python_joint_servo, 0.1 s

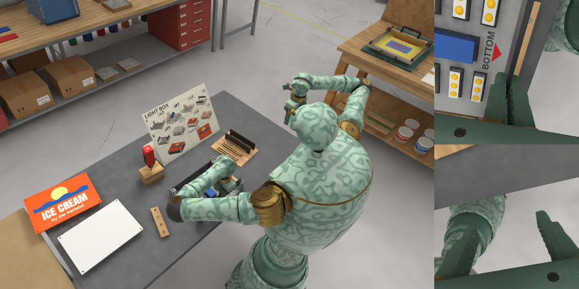R joints 117 77 -99 134 -117 118 18, 319 -312 317, 0 0 -100, 0 -100 0, 68. L joints 69 38 -92 123 97 -105 -151, 332 129 101, -1 0 -100, -100 0 1, 4. Torso joints 393. Base. Camera -185 758 1305, 46 -50 -73, -70 -71 5
right.servo_j([2.050, 1.338, -1.720, 2.340, -2.035, 2.067, 0.309])
right.gripper.move(0.068)
left.servo_j([1.213, 0.669, -1.603, 2.146, 1.698, -1.824, -2.641])
left.gripper.move(0.004)
torso.move(0.393)
base.move(0.000, 0.000, 0.000)

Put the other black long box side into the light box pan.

left.servo_j([1.214, 0.655, -1.620, 2.148, 1.690, -1.839, -2.612])
left.gripper.move(0.000)
